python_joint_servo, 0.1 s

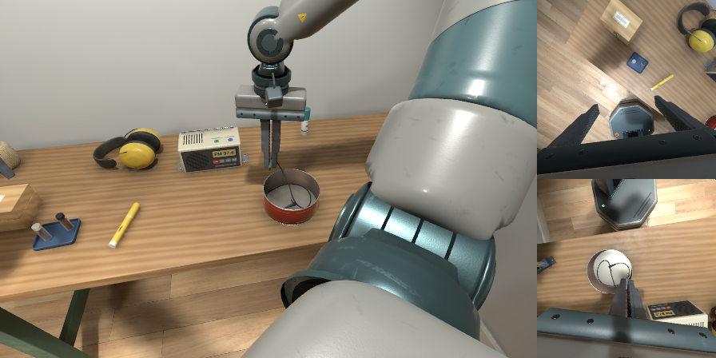R joints 0 131 -16 134 -65 52 91, 356 -455 139, -1 2 -100, 88 47 0, 5. L joints 95 8 -66 82 92 -115 77, 602 -23 259, 0 0 -100, 0 -100 0, 128. Torso joints 608. Camera 101 -70 536, 40 -59 -70, -83 -56 0
right.servo_j([-0.008, 2.280, -0.280, 2.342, -1.137, 0.916, 1.591])
right.gripper.move(0.005)
left.servo_j([1.661, 0.132, -1.148, 1.440, 1.606, -2.013, 1.336])
left.gripper.move(0.128)
torso.move(0.608)

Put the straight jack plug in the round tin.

right.servo_j([-0.019, 2.276, -0.401, 2.329, -1.214, 0.829, 1.743])
right.gripper.move(0.000)
